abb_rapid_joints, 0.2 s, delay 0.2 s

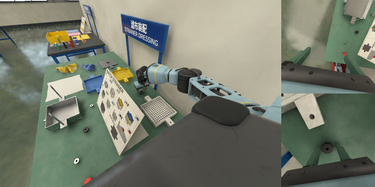R joints 92 33 -90 51 -97 69 -155, 629 -345 14, 8 0 -100, 9 100 1, 51. L joints 1 128 26 104 125 -84 27, 422 387 376, 0 0 -100, 0 -100 0, 110. Torso joints 463. Base. Head -32 46. Camera 146 -42 582, 59 -36 -72, -52 -85 0
T_ROB_R: MoveAbsJ [91.8,33.5,-90.2,51.4,-97.2,68.6,-155.4], vmax, fine, tool0;
T_ROB_R: g_MoveTo 51.0;
T_ROB_L: MoveAbsJ [0.8,127.9,26.4,104.2,125.4,-84.4,27.4], vmax, fine, tool0;
T_ROB_L: g_MoveTo 110.0;
Set_torso [462.8];
Set_base [0.0,0.0,0.0];
Set_head [-31.6,45.8];

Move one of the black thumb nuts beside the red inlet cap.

T_ROB_R: g_MoveTo 37.0;
Set_base [-0.1,0.0,0.0];
